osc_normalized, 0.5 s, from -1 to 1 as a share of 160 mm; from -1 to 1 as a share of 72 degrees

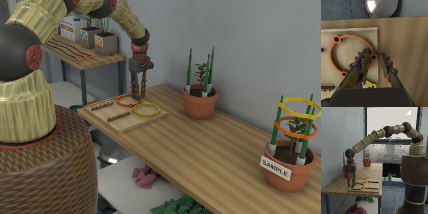R 685 446 831, 0 0 -100, 100 7 0, 29. Camera -160 -783 1501, 56 70 -44, 79 -61 3

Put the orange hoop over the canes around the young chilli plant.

[-0.002, 0.000, -0.002, -0.001, 0.001, -0.003, 1.00]
